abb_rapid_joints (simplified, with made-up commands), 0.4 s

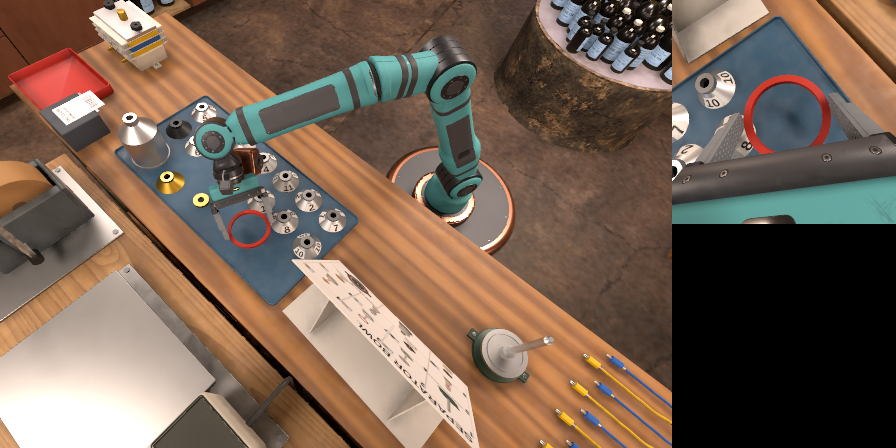R joints 14 23 80 40 84 76, 873 -50 67, 7 64 -77, 99 -12 0, 105. Base. Camera 961 377 874, -31 -35 -88, -84 53 8
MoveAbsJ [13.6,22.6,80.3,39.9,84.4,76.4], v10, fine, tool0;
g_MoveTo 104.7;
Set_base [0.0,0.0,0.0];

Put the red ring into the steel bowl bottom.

MoveAbsJ [14.7,12.7,87.5,39.7,87.2,77.2], v300, fine, tool0;
g_MoveTo 94.7;
Set_base [0.0,-0.1,0.0];
